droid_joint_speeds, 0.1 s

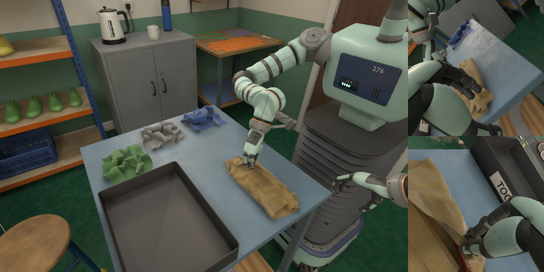R joints 66 33 -50 101 73 -102 81, 536 -34 65, -9 -3 -100, 94 32 -10, 0, tips 13 35 105, 19 41 105, 4 39 106. L joints 36 58 -12 109 132 -99 -18, 445 221 112, 0 -14 -99, -4 99 -14, 48, tips 13 -9 104, 18 -69 106, 4 -70 105. Torso joints 200. Base. Camera 935 335 576, -41 -68 -60, -85 52 -1

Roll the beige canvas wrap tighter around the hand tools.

[0.05, 0.03, 0.04, 0.08, -0.01, -0.04, 0.09, 1.00, 0.000, 0.000, 0.000, 0.000, 0.000, 0.000, 0.000, 0.000, 0.000, 0.00, 0.00, 0.00, 0.00, 0.00, 0.00, 0.00, 0.40, 0.000, 0.000, 0.000, 0.000, 0.000, 0.000, 0.000, 0.000, 0.000, 0.000, 0.000, 0.000, 0.00]
